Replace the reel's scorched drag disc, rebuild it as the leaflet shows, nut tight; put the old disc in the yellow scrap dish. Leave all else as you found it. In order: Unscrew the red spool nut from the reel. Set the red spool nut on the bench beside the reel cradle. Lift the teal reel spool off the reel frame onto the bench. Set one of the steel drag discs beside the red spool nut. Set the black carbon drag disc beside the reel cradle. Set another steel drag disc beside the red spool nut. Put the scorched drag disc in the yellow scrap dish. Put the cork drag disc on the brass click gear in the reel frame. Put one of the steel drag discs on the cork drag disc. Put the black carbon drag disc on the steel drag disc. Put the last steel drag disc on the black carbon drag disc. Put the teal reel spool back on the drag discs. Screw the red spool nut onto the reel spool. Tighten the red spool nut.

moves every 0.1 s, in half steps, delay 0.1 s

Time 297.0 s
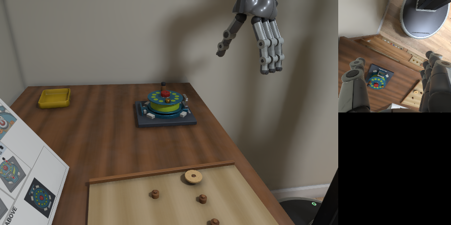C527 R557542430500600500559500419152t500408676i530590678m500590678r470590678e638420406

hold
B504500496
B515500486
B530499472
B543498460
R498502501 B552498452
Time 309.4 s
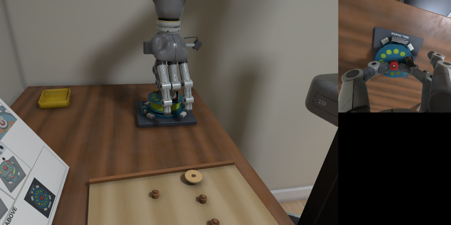C527 R501568418500600501537500407019t500477657i530594676m500519659r470594676e581442430

R500504500498512501500t500498500m500502500
R499504498498550501500t500497500m500503500
R499504498500588500500t500496500m500503500
R499500498500604500500t500495501i500514493m500505500r500514493e489486474
R498498501500606500500i500517491r500520489
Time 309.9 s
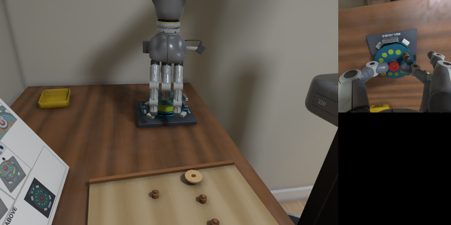C527 R501569418500600500492500400027t500472657i530594676m500523660r470594676e579440427

R499500503500604500500i500517490r500522486
R498500501500604500500t500501500i500516489m500501500r500516489
R500498500500604500500i500514490r500512491e493488473
R501498502500604500500i500510492
R499500503500604500500i500505496r500503497
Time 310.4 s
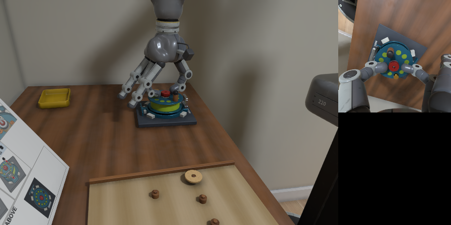C527 R501569419500600500411500454032t500471658i530621660m500526660r470623659e577436419

R500500500500604500500i500502498
R500500500500604500500r500501499e493490475
R501500502501604502500
R501500502501604502500i500503497
R502498499500602500500
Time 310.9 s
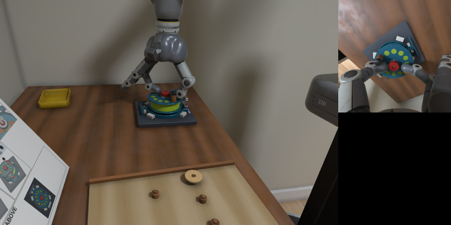C527 R501569419500600500414500550032t500471658i530621660m500526660r470625657e574434411

R502500499500604500500e493494479
R501500502500604500500
R503500501500604500500
R502498499501604502500
R501500497501604502500
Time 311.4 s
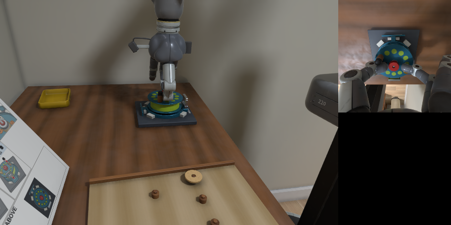C527 R502569419500600500496500600032t500471658i530622659m500526660r470625657e572432404

R502500499500604500500
R500500500500604500500e493498479
R499500498500604500500
R501500497500604500500
R501500497500602500500
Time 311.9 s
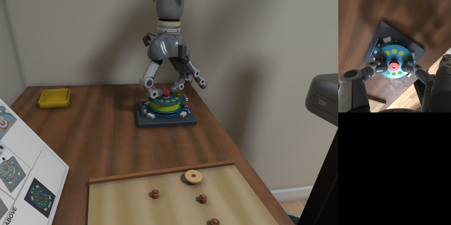C527 R502569419500600500582500557032t500471658i530622659m500526660r470625657e569431397

R502500499500602500500
R500500500500596500500e492500482
R499500498500560500500
hold
hold
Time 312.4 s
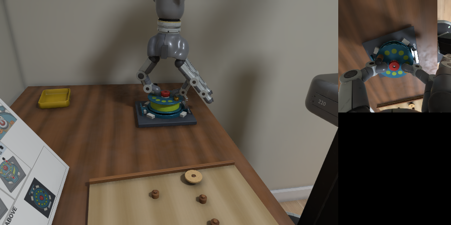C527 R502569419500600500599500484032t500471658i530622659m500526660r470625657e567431391

hold
Rt500505500i500503497m500495500
R500500500500498500500
R500500500500496500500m500495500
Rt500498500i500503497m500495500
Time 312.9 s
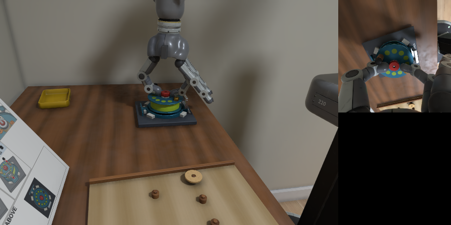C527 R502569419500600500599500485024t500475658i530622660m500522660r470625657e567431391

R502500499500496500500m500499500
Rt500505497i500502499m500491495r500497503
R500500500500498500500t500513494i500498501m500482490r500493506
R498500501500496500500t500518491i500494505m500475484r500493506
Rt500516492i500492506r500492506
